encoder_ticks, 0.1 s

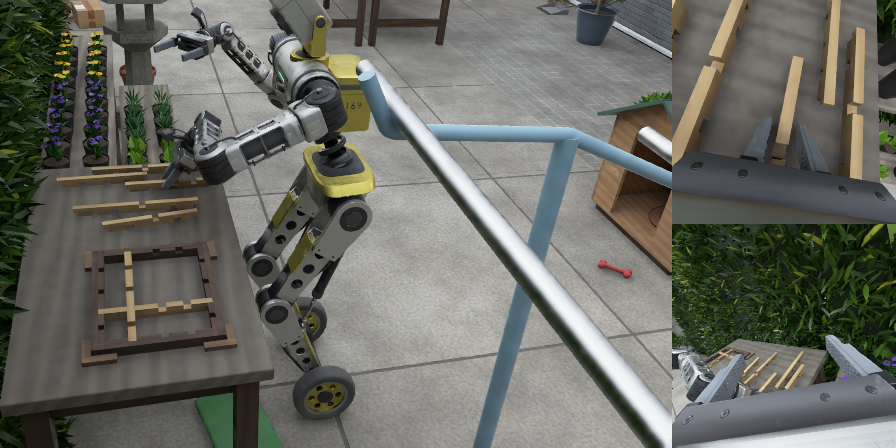R joints -13 37 46 135 -81 60 -23, 380 -297 301, 79 61 -7, 60 -79 -6, 110. L joints 68 10 -97 105 -149 90 98, 429 -30 22, 58 0 -82, 0 -100 0, 34. Torso joints 383. Base. Camera 512 1780 1047, -26 -80 -54, -96 27 8
1904,2469,2570,3585,1131,2736,1782,110,2822,2167,945,3240,356,3073,3163,34,383,0,0,2048

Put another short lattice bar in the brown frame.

1904,2469,2570,3585,1131,2736,1782,110,2823,2167,946,3241,357,3075,3163,0,383,0,0,2048
